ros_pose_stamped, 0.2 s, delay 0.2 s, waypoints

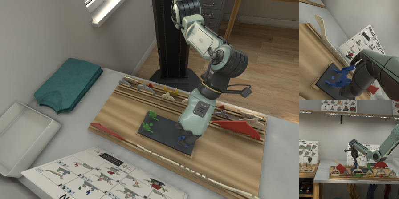R 730 63 129, -9 -30 -95, 94 -34 1, 56, tips 19 6 149, 19 109 150, 8 54 76, -13 52 67. Base. Camera 936 26 656, -52 -17 -84, -10 99 -14
pose: {position: {x: 0.7303, y: 0.0633, z: 0.1287}, orientation: {x: 0.810, y: 0.565, z: -0.126, w: 0.097}}
gripper: {position: 0.0564}
thumb: {thumb_x: 0.0186, thumb_y: 0.0062, thumb_z: 0.1488}
index: {index_x: 0.0193, index_y: 0.1093, index_z: 0.1498}
middle: {middle_x: 0.0082, middle_y: 0.0543, middle_z: 0.0761}
ring: {ring_x: -0.0134, ring_y: 0.0518, ring_z: 0.0672}
base: {forward: 0.0000, left: 0.0000, turn_left: 0.000}

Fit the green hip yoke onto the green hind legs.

pose: {position: {x: 0.7303, y: 0.0633, z: 0.1306}, orientation: {x: 0.809, y: 0.566, z: -0.129, w: 0.095}}
gripper: {position: 0.0653}
thumb: {thumb_x: 0.0196, thumb_y: -0.0004, thumb_z: 0.1489}
index: {index_x: 0.0192, index_y: 0.1129, index_z: 0.1499}
middle: {middle_x: 0.0082, middle_y: 0.0529, middle_z: 0.0878}
ring: {ring_x: -0.0133, ring_y: 0.0487, ring_z: 0.0787}
base: {forward: 0.0009, left: 0.0000, turn_left: 0.000}
